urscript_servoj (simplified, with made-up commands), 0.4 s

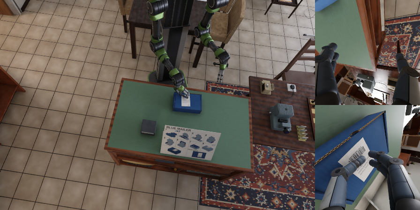R joints -20 -1 89 3 -83 -33, 505 -5 102, 44 57 -69, 41 56 72, 6, tips 0 -13 146, 12 10 147, -12 10 147. L joints 15 -15 119 -24 -106 -51, 390 331 173, 41 -1 -91, -75 57 -34, 126, tips 0 75 145, 12 -74 147, -12 -74 146. Torso joints 789. Base. Camera 1313 -504 1797, -41 12 -90, 19 98 5
right: servoj([-0.3450, -0.0094, 1.5515, 0.0491, -1.4418, -0.5828])
right: rq_move(243)
right: set_thumb([0.000, -0.013, 0.146])
right: set_index([0.012, 0.010, 0.147])
right: set_middle([-0.012, 0.010, 0.147])
left: servoj([0.2553, -0.2672, 2.0701, -0.4223, -1.8546, -0.8914])
left: rq_move(0)
left: set_thumb([0.000, 0.075, 0.145])
left: set_index([0.012, -0.074, 0.147])
left: set_middle([-0.012, -0.074, 0.146])
set_torso([0.789])
set_base([0.000, 0.000, 0.0000])

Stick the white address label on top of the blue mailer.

right: servoj([-0.3760, -0.0483, 1.5597, 0.0471, -1.4102, -0.5537])
right: set_thumb([0.000, -0.012, 0.146])
right: set_index([0.012, 0.011, 0.147])
left: servoj([0.2554, -0.2667, 2.0690, -0.4223, -1.8544, -0.8914])
left: set_index([0.012, -0.074, 0.146])
set_base([0.000, 0.000, 0.0003])
